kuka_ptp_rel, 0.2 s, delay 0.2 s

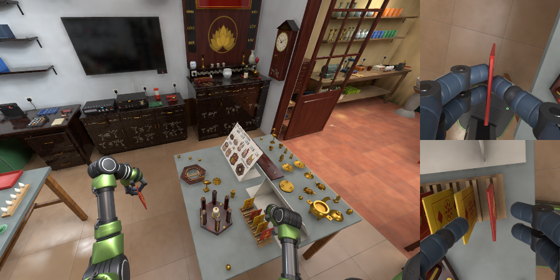R joints 22 -6 104 18 -61 140, 477 -369 978, 3 -14 -99, -98 -19 0, 40, tips 0 -29 146, 12 28 146, -12 28 146. L joints 14 25 96 40 -104 110, 629 285 1165, 13 5 -99, 36 -93 0, 0, tips 0 8 145, 12 -8 146, -12 -7 147. Torso joints 822. Base. Head -6 38. Camera 120 -9 1841, 78 -9 -62, -11 -99 0

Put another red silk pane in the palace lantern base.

R: PTP_REL {A1 0.59, A2 0.16, A3 -2.92, A4 2.27, A5 1.80, A6 -3.10}
R: GRIP(18.8)
R: SET_thumb({thumb_x 0.0, thumb_y 11.5, thumb_z 0.0})
R: SET_index({index_x 0.0, index_y -10.9, index_z 0.1})
R: SET_middle({middle_x 0.0, middle_y -11.8, middle_z 0.0})
L: PTP_REL {A1 -0.01, A2 0.03, A3 -0.05, A4 -0.01, A5 0.02, A6 0.00}
